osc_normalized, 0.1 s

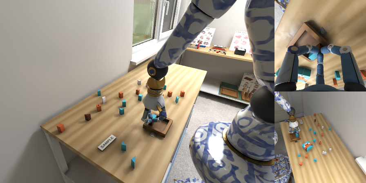R 408 22 45, -1 -2 -100, 97 25 -2, 7, tips 0 -12 133, 9 5 133, -10 6 133. Base. Camera 247 479 489, 40 -75 -52, -87 -50 5

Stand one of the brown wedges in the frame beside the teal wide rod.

[0.008, 0.002, -0.003, 0.000, 0.000, 0.000, 0.95, 0.000, 0.000, 0.000, 0.000, 0.000, 0.000, 0.000, 0.000, 0.000, 0.000, 0.000, 0.000]
